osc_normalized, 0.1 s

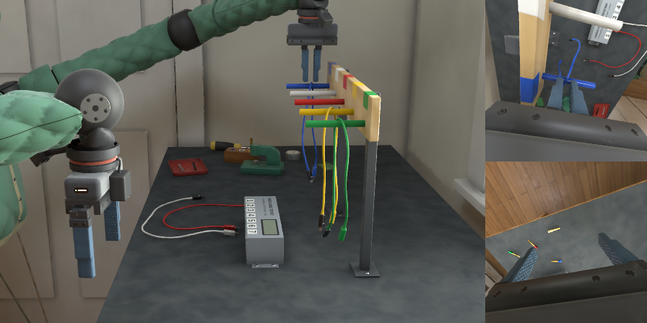R 593 -583 173, 0 0 -100, 0 100 0, 110. L 899 71 323, 0 0 -100, -100 -8 0, 13. Camera 856 -1351 528, -8 96 -28, 100 8 -1

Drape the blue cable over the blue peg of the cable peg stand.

[0.001, 0.000, 0.000, 0.000, 0.000, 0.000, -1.00, -0.129, -0.024, 0.006, -0.002, -0.010, -0.035, 0.63]
